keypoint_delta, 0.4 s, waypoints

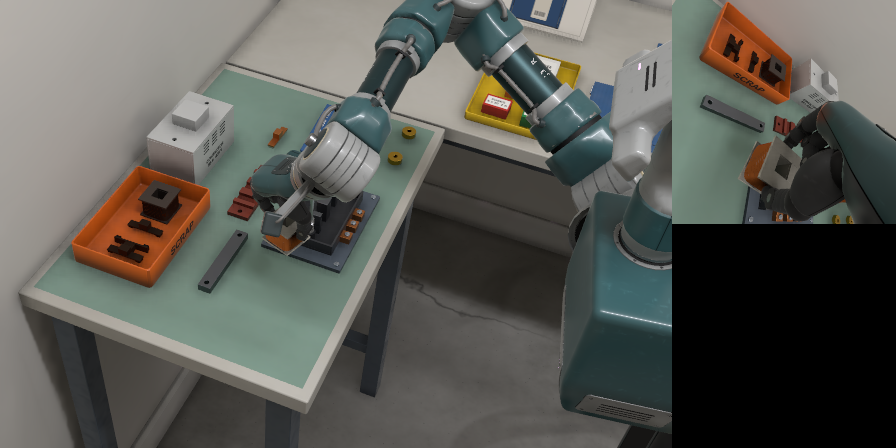R -12 847 844, 15 97 18, -76 -1 65, 25, tips 15 18 124, 15 72 125, 7 44 63, -10 42 56, -22 42 51. Base. Camera 977, 5 71 70, 100 -7 0

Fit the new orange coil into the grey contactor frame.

R538455580485499520503499493t501521496i503480495m500500500r500500500l500500500 B500500500
